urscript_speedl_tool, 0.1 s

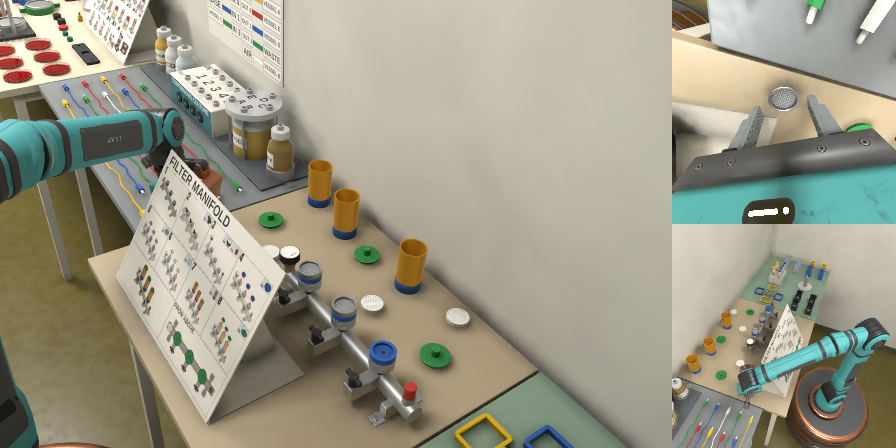R -285 860 1115, 19 98 -9, 44 0 90, 62. Base. Camera 901, 3 61 80, 100 -5 0

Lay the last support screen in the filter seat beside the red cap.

speedl(in_tool([0.005, -0.001, 0.025, 0.00, 0.00, 0.00]), a=5)
rq_move(111)
set_base([0.000, 0.000, 0.00])
